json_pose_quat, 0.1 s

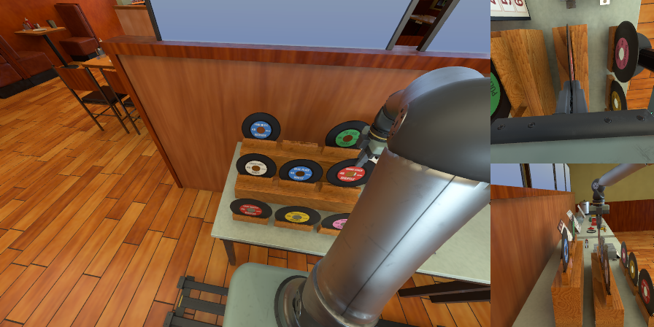R 468 -185 288, 0 0 -100, -100 1 0, 1. Base. Camera 10 162 728, 66 10 -74, 15 -99 0
{"arm": {"position": [0.468, -0.185, 0.288], "rotation": [0.001, -0.702, 0.712, -0.001], "gripper": 0.001}, "base": [0.000, 0.000, 0.000]}

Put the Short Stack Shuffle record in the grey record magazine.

{"arm": {"position": [0.469, -0.185, 0.300], "gripper": 0.000}}
